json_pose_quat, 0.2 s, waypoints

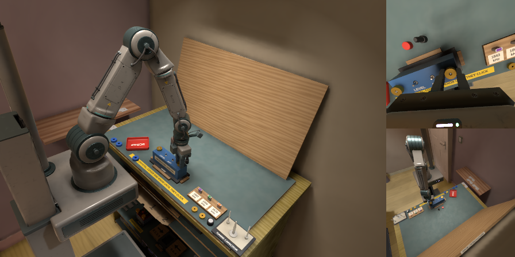R 415 -85 913, 0 0 -100, -24 -97 0, 26. Base. Camera -179 -739 1700, 59 58 -56, 73 -68 7
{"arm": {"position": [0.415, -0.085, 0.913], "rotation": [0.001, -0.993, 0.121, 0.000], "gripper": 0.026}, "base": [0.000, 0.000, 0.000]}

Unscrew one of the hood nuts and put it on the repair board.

{"arm": {"position": [0.416, -0.084, 0.914], "rotation": [0.004, -0.991, -0.137, -0.003], "gripper": 0.000}}
